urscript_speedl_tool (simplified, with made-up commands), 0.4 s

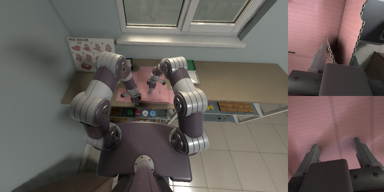R 52 734 494, -20 98 1, 5 0 100, 80. L -55 730 359, 13 99 0, -6 1 -100, 41. Base. Camera 751, 0 87 49, 100 0 0

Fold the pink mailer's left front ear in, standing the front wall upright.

right: speedl(in_tool([0.000, 0.000, 0.000, 0.00, 0.00, 0.00]), a=5)
right: rq_move(38)
left: speedl(in_tool([0.000, 0.002, 0.001, 0.00, 0.00, 0.00]), a=5)
left: rq_move(253)
set_base([0.000, 0.000, 0.000])
